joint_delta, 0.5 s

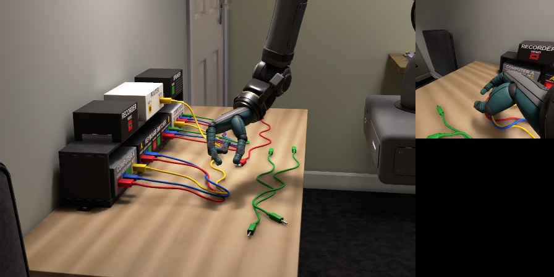R joints 24 46 1 120 -92 -56 77, 421 40 846, -18 70 -69, 97 26 1, 9, tips 13 24 104, 13 56 105, 6 37 63. Torso joints 580. Base. Camera 283 1009 1165, 17 -95 -28, -98 -17 -1

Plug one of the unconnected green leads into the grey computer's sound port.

R449538475405293414541501t500500500i500501500m500500499 B500500500
